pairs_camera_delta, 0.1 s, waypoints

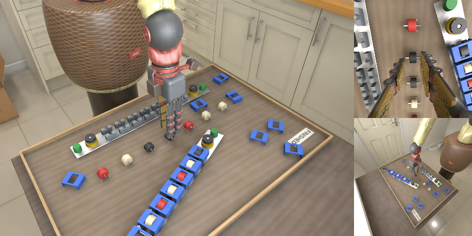R -23 21 775, 2 74 68, 62 52 -58, 29. Base. Camera 599, -2 -74 -67

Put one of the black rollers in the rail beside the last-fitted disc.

position x=+1 y=-1 z=+0 | base forward=+1 left=+0 turn_left=+0.0
